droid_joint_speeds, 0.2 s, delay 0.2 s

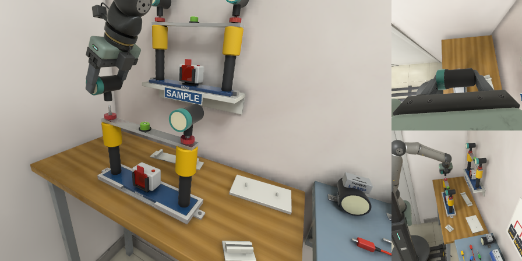R joints 82 14 3 106 34 59 83, 231 -454 288, 50 -1 -87, -2 -100 0, 76. Torso joints 517. Base. Camera -216 -95 394, 41 -83 -38, -88 -46 7

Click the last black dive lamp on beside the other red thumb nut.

[0.00, 0.07, 0.00, 0.08, 0.05, -0.12, -0.10, 0.40, 0.000, 0.000, 0.000, 0.00]
